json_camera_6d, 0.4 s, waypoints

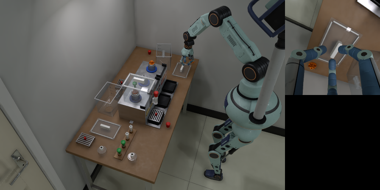R 345 -256 1964, 1 69 72, -91 -30 29, 30, tips 0 -23 146, 20 11 146, -21 11 146. Base. Camera 2078, -2 -69 -72
{"arm": {"position": [0.345, -0.256, 1.964], "rotation": [-0.417, 0.659, -0.626, -0.909, -0.297, 0.293], "gripper": 0.030, "thumb": [0.000, -0.023, 0.146], "index": [0.020, 0.011, 0.146], "middle": [-0.021, 0.011, 0.146]}, "base": [0.000, 0.000, 0.000]}

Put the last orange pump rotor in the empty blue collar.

{"arm": {"position": [0.421, -0.333, 2.082], "rotation": [-0.444, 0.653, -0.614, -0.896, -0.308, 0.320], "gripper": 0.030, "thumb": [0.000, -0.023, 0.146], "index": [0.020, 0.011, 0.146], "middle": [-0.021, 0.011, 0.146]}, "base": [0.000, 0.000, 0.000]}
